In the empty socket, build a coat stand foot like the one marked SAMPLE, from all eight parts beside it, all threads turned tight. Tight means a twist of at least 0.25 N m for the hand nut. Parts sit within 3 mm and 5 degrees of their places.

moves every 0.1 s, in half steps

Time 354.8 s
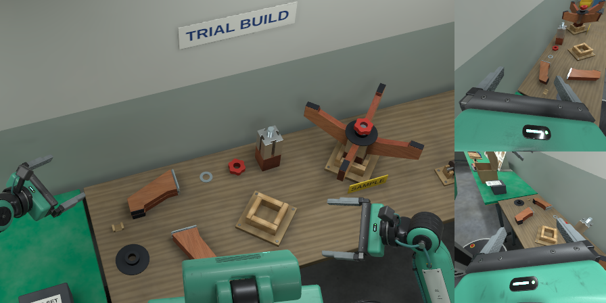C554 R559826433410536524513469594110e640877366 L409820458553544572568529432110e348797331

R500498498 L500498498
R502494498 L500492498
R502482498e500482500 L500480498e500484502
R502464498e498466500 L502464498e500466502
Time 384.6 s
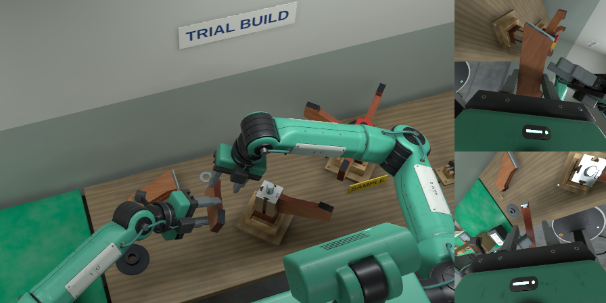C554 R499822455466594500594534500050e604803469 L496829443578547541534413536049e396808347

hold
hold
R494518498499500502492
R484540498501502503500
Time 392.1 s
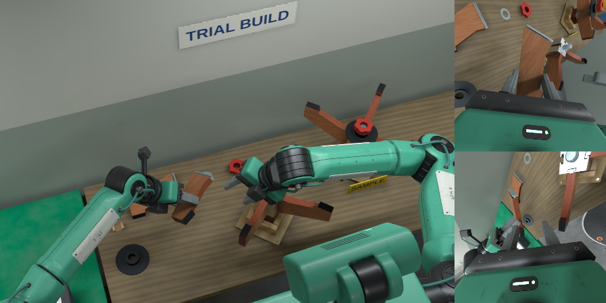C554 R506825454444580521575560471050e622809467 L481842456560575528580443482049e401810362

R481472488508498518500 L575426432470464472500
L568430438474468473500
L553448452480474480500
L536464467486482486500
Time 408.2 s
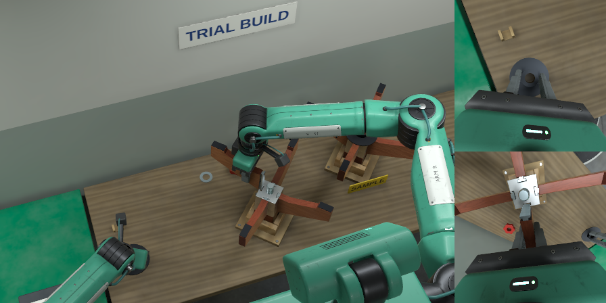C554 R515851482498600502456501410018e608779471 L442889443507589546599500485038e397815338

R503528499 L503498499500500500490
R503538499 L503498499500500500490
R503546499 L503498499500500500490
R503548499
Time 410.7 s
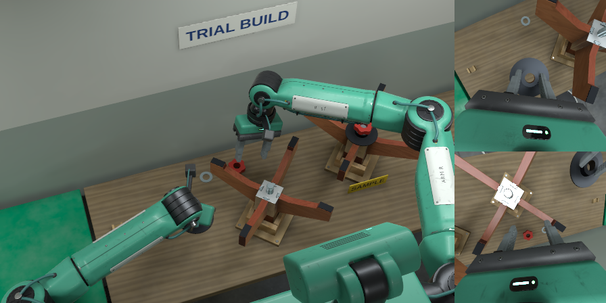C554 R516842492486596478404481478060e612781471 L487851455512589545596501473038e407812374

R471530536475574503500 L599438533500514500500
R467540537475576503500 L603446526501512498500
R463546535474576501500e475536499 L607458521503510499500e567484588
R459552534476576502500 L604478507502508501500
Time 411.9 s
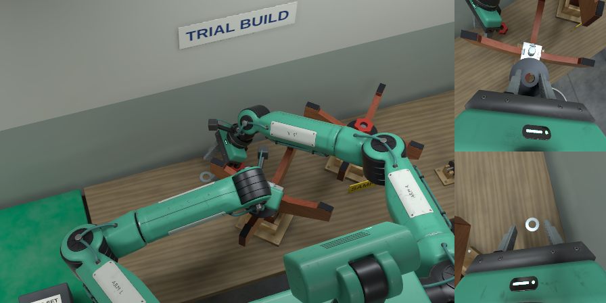C554 R489882509446583485473500596060e593809467 L526841459518589543592500461038e431811404

hold
hold
hold
hold
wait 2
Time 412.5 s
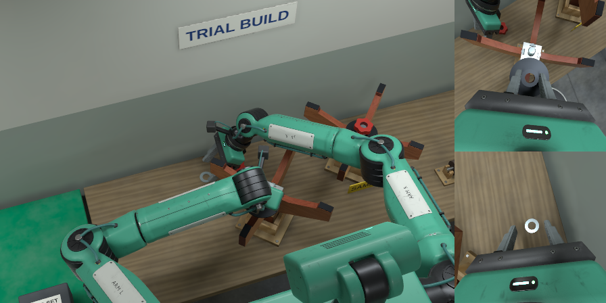C554 R489883509446583486474500597060e593810467 L526841459518589543592500461038e431811404

R500496496
hold
L499498497
hold
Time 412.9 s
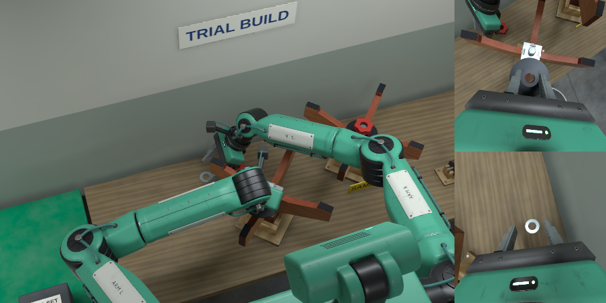C554 R488883508446583486474500597060e593809467 L525841459518589543592500461038e431811404

hold
R493510497500500500492 L509500516499500502500
R486524497 L518502537
R484528496 L523504552
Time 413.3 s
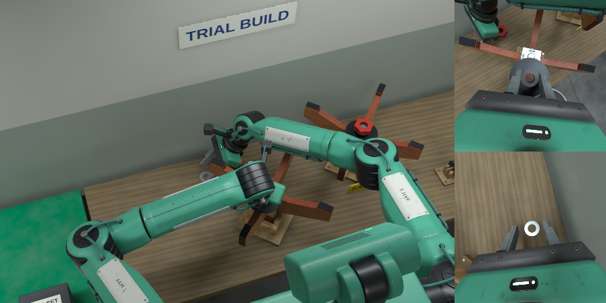C554 R486886508446583485474500597052e590811465 L528842465518589542592500461038e433811406

R488524498 L522504555
R495518496 L520504548501500503500
R500512496502500501492 L516502538
R501504498 L511504521
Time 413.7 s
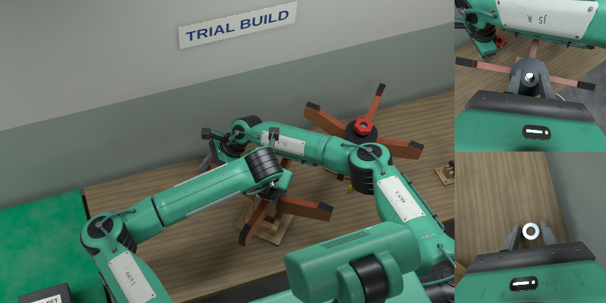C554 R485890508446583486474500597044e587814464 L531844475516589542592501461038e440811411

R501500498500500500460 L503508508
R501500498500502500460 L500512500
R500500496500502500490 L498510499
R501500496500500500490 L501510498
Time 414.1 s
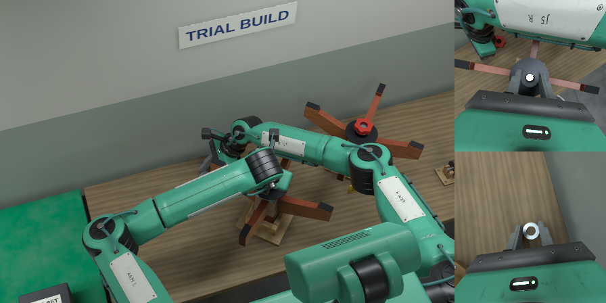C554 R485890508445583486475499597034e587814464 L532846475517589542592501461038e441812411

R501500496498498499490 L501510498
L501518498
L501524498
L500528496
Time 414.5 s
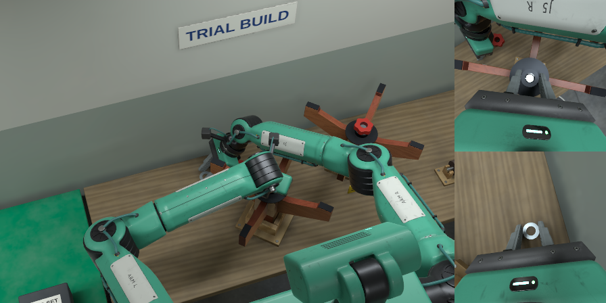C554 R485890508446583485474500597034e587815464 L532851476517589542592501461038e441814410

L500524496
L501512498
L501502498
hold
hold
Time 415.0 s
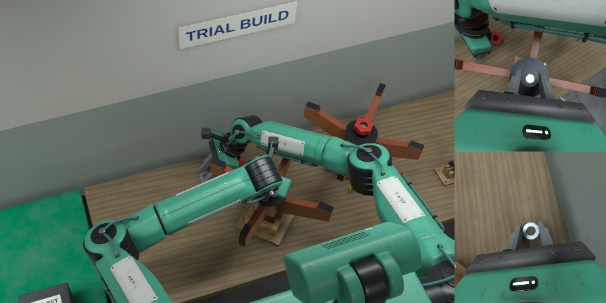C554 R485890508446583485474500597034e587815464 L532854475517589542592501461038e441816409

R503476497 L501500498500500500521
R506450496 L499496497
R519426496502502501500 L498476493
R533418491e553444524 L495452485
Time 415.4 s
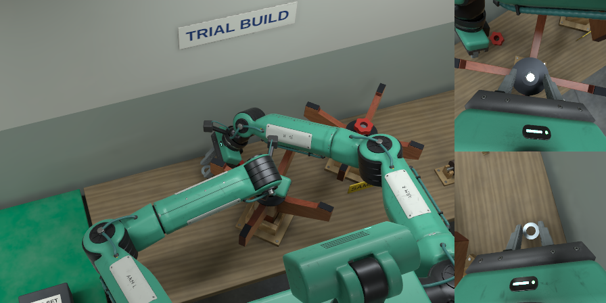C554 R487880508445583487475500597034e592809466 L531851475517589542592501461059e441815409

R555408491500504500500 L489434479500498500500
R570404486498508499500 L476432474500496500500
R578404476498514499500 L450446473500492500500
R577408467500522500500 L426464470502488501500
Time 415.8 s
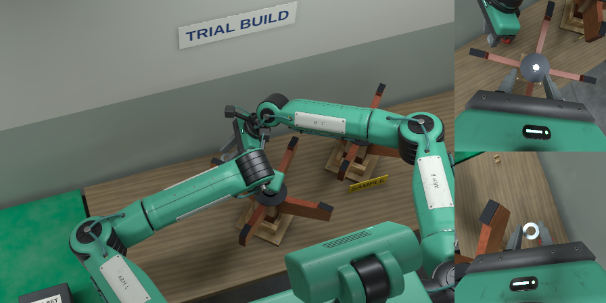C554 R502860504444583491484500599034e612794471 L524839470515589543594501465059e435809407

R576414456499534497500 L402474465503486499500
R574420445499542497500 L388476462503482499500
R571428437499550497500 L386476461503482499500
R571438433498556499500 L389476460502482501500e425484420
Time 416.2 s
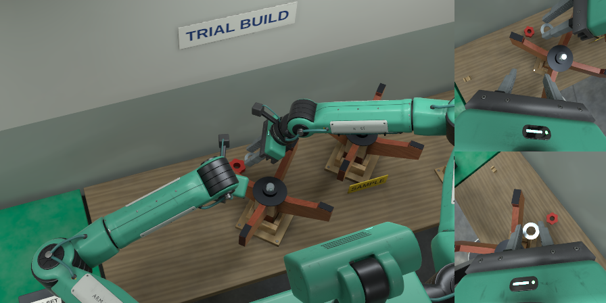C554 R518844493445583510517500599034e633773468 L500834462510588547597501477059e419807393

R571452426498558499500e566442472 L386476461502482501500e429478415
R572466423499556497500e560478476 L386476461501480498500
R567490425501552498500 L392476463501482498500
R557510430501546498500 L399478466502484501500
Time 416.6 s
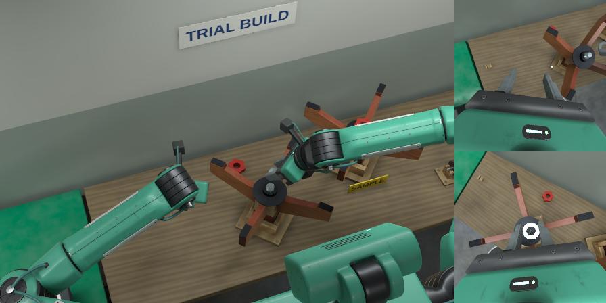C554 R532839477452583530553500585034e647766462 L477829454504587549600501490059e404803374

R541524443500532500500 L420484474502486501500
R526526461500520500500 L447488482500490500500
R514520480 L473492492
hold
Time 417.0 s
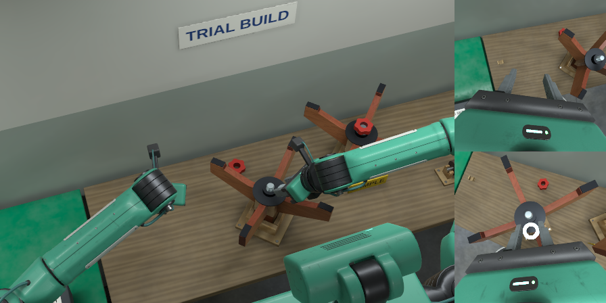C554 R537844470456583536564500577034e649770462 L466827451501587550600501496059e399801363

R501500496
hold
L501498496
hold
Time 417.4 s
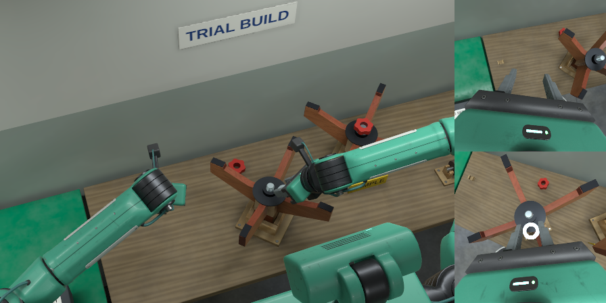C554 R537844470456583535563500577034e649770462 L466827451501587550600501496059e399801363

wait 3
R503500499
hold
R503500499500502500500
hold
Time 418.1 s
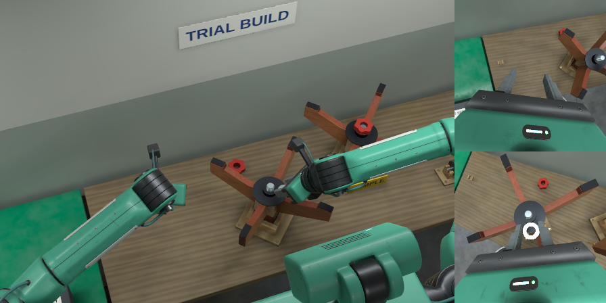C554 R537844470457583536564500577034e649770462 L466827451501587550600501496059e399801363

R501498498500500500500
R492498503e488492504
R477498515
R464500523
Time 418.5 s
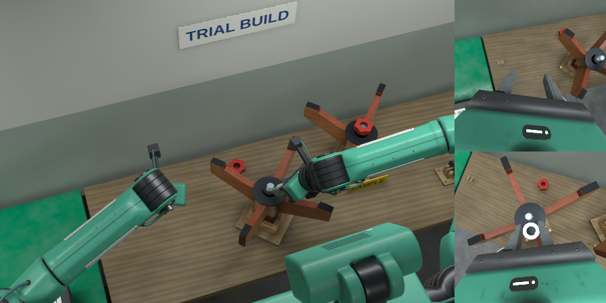C554 R535844472457583536564500577034e646769463 L467827451501587550600501496059e399801363

R460502526501500498500
R470504523
R485506511
R495508502
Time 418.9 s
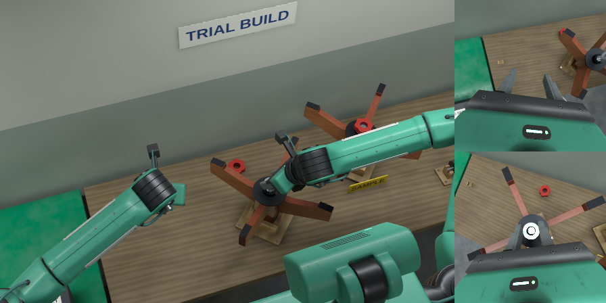C554 R528845477458583536564499577034e640770466 L466827451501587550600501496059e399801363

R501510498
R503512499
R503512499e493504502
R501514498
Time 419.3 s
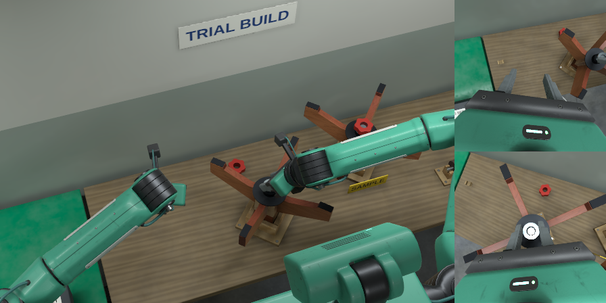C554 R528848477457583536564500577034e639771466 L466827451501587550600501496059e399801363

R501516498
R501516498
R501508498
hold
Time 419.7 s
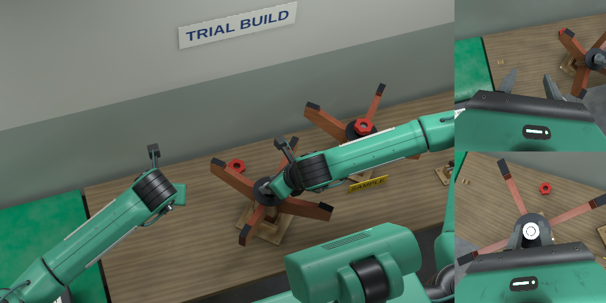C554 R528851477457583536564499577034e638773466 L467827451501587550600501496059e399801363

hold
R501502498500500500522
hold
hold
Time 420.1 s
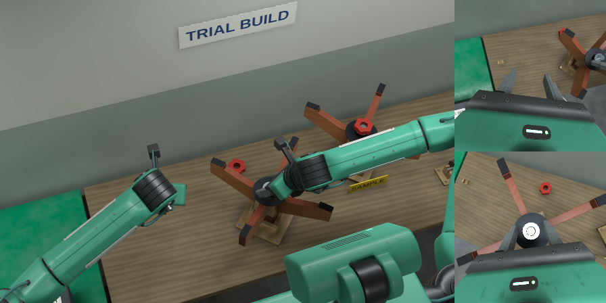C554 R528852477457583536564500577056e638774466 L466827451501587550600501496059e399801363

hold
R506486496
R512464490
R515448489e519466490
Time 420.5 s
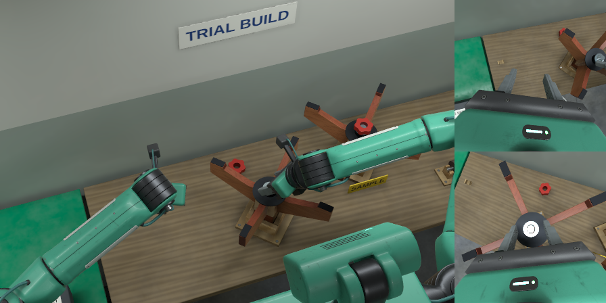C554 R529847476457583536564500577056e640772466 L466827451501587550600501496059e399801363

R512442492501496498500e517460489
R506452502500492496500e505464491
R495474519498486493500e493476497
R482496542498478489500e473482505
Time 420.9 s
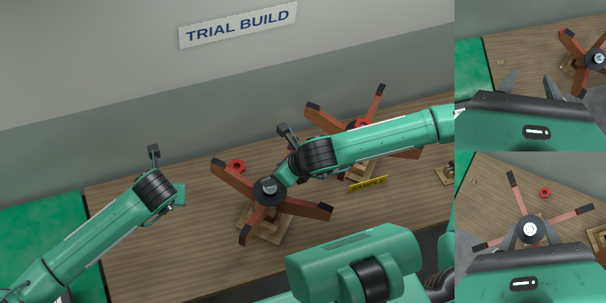C554 R529839478458585532558497582056e642765464 L466827451501587550600501496059e399801363

R469512565497470484500e453490512
R457522580498462482500e435502518
R452534587497460480500
R454548583498456478514
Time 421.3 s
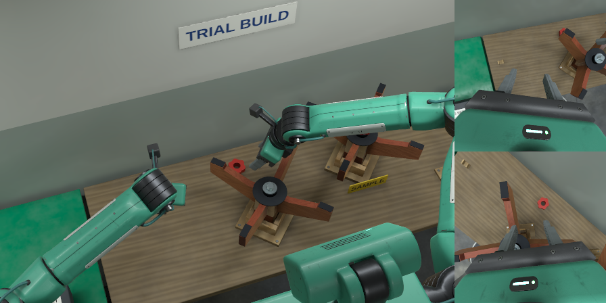C554 R520845496464591519533493594056e629765467 L466827451501587550600501496059e399801363

R457564574499450474500
R461580562498444471500
R467594552497438469500
R474602541498436467500
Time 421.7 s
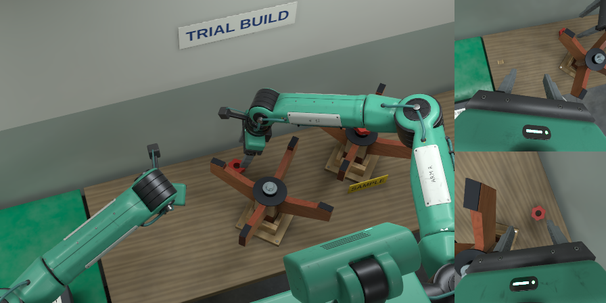C554 R512863509481598505489493599070e608778471 L466827451501587550600501496059e399801363

R479602533499438468500
R484588524500446472500
R492566516500458478500
R496540509501474487500
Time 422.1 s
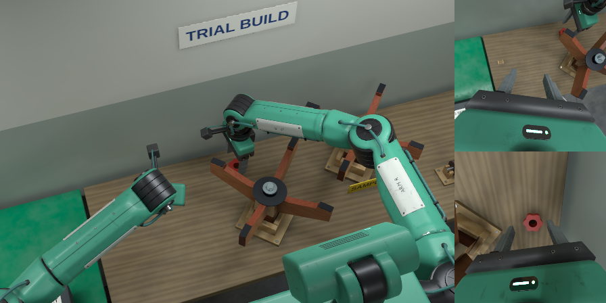C554 R508880515499600499454500589070e585793468 L466827451501587550600501496059e399801363

R501516503
hold
R504498500501500498500
hold
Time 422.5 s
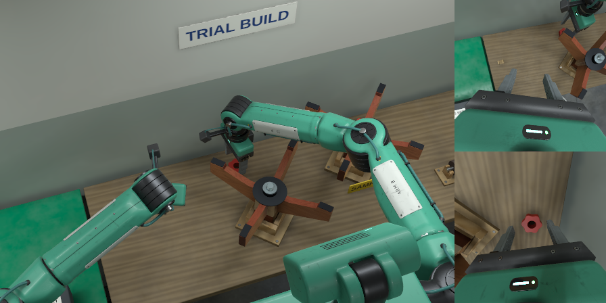C554 R508881515500600500452501588070e582795467 L466827451501587550600501496059e399801363

hold
hold
hold
R505498498
R505496498
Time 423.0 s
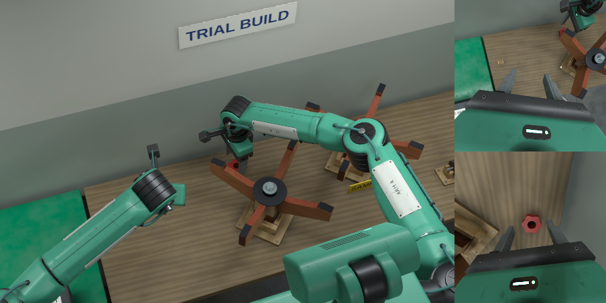C554 R508881515500600500452501588070e582795467 L466827451501587550600501496059e399801363

R505496498
hold
hold
R504518501501500503494
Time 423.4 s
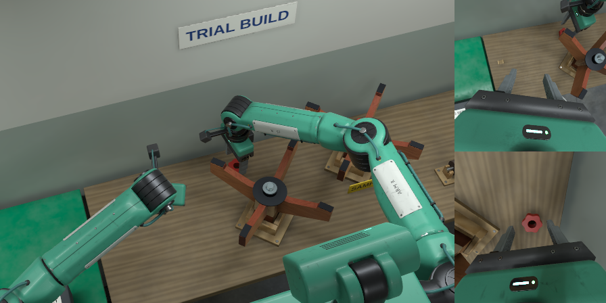C554 R508881515500600500452501588070e583795467 L466827451501587550600501496059e399801363

R505536504
R507542505
R505532504
R504520501
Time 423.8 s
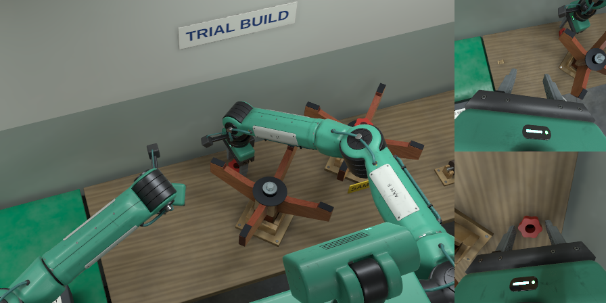C554 R509889516500600500452500588064e581800466 L466827451501587550600501496059e399801363

R503504499
hold
R503498497500500500490
R503498499
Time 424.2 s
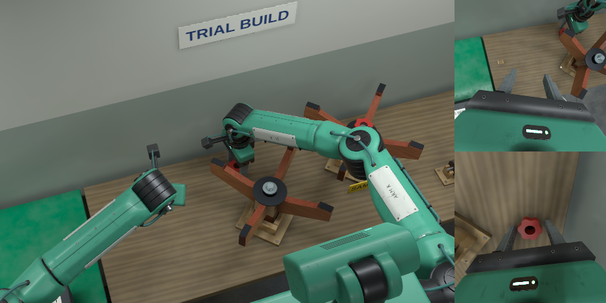C554 R509890516500600500452500588055e581801466 L466827451501587550600501496059e399801363

hold
hold
R503498497500500500460
R503498497500500500460
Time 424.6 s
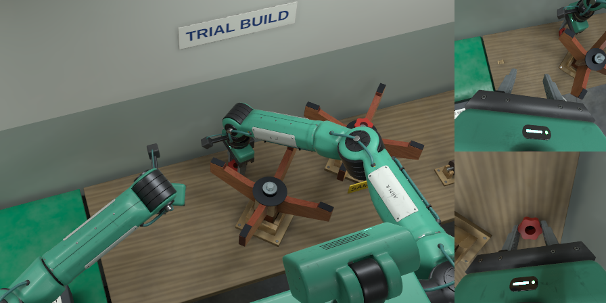C554 R509890516500600500452500588046e581801465 L466827451501587550600501496059e399801363

R503498497500500500490
R503498499500500500490
R503498499500500500490
hold
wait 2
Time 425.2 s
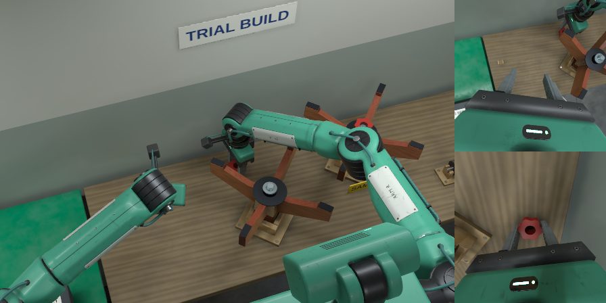C554 R509890516500600500452500588046e580801465 L466827451501587550600501496059e399801363

hold
R503474497502498501500
R506450496502492501500
R509432493500478500500
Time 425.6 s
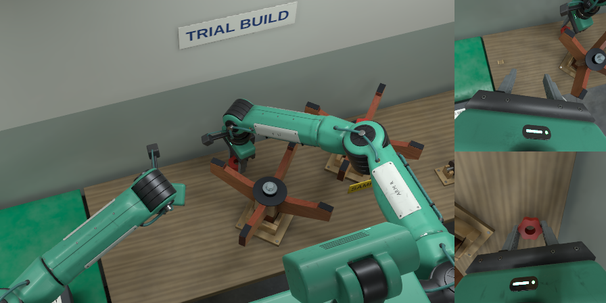C554 R510884516500600501448499586046e583797467 L466827451501587550600501496059e399801363

R514430486499462502500
R519434479499444502500e529454513
R523440474500432500500
R520438469500426500500
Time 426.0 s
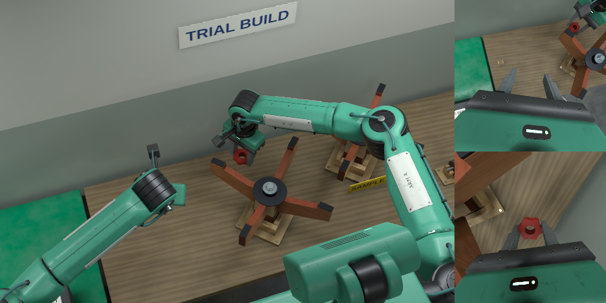C554 R513870512500600501417499556046e591787469 L466827451501587550600501496059e399801363

R518434468499426502500
R517428466499426502500
R516426463500426500500
R514428458500424500500
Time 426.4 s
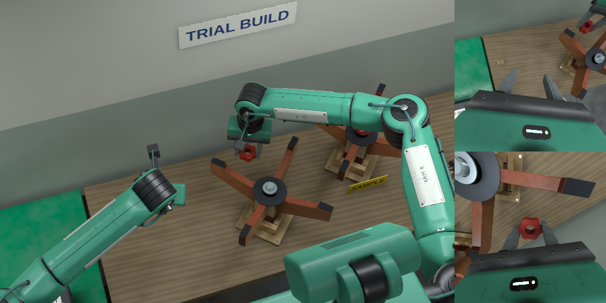C554 R516855504499600501400499503046e600778471 L466827451501587550600501496059e399801363

R513436454500424500500
R514446452500426500500
R515460448500426500500e524478498
R515472444499426502500e524482498
